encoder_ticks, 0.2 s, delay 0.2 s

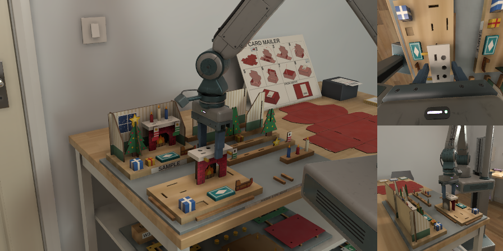R joints -55 32 0 111 1 37 125, 333 389 113, 0 1 -100, 95 32 0, 57. Torso joints 540. Camera -577 711 549, 90 -26 -36, -27 -96 1
1420,2412,2042,3310,2060,2468,3471,57,540

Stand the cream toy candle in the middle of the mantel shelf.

1461,2342,2038,3359,2066,2485,3427,56,540
